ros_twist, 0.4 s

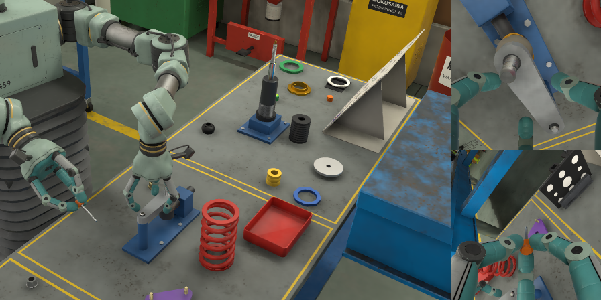R 593 -180 243, 90 8 -44, -40 -26 -88, 8, tips 0 -12 146, 11 6 146, -10 6 146. L 584 29 113, 0 0 -100, 98 18 0, 63, tips 0 39 147, 34 -19 146, -34 -20 146. Base. Camera 1343 -671 995, -51 64 -57, 75 66 7

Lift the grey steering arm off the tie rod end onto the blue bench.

right_twist: {linear: {x: 0.000, y: 0.000, z: 0.000}, angular: {x: 0.00, y: 0.00, z: 0.00}}
right_gripper: {position: 0.000}
right_thumb: {thumb_x: 0.000, thumb_y: 0.000, thumb_z: 0.000}
right_index: {index_x: 0.000, index_y: 0.000, index_z: 0.000}
right_middle: {middle_x: 0.000, middle_y: 0.000, middle_z: 0.000}
left_twist: {linear: {x: -0.001, y: 0.000, z: -0.002}, angular: {x: 0.00, y: 0.00, z: 0.00}}
left_gripper: {position: 0.057}
left_thumb: {thumb_x: 0.000, thumb_y: -0.014, thumb_z: 0.000}
left_index: {index_x: -0.009, index_y: 0.005, index_z: 0.000}
left_middle: {middle_x: 0.008, middle_y: 0.004, middle_z: 0.000}
cmd_vel: {linear: {x: 0.000, y: 0.000}, angular: {z: 0.000}}
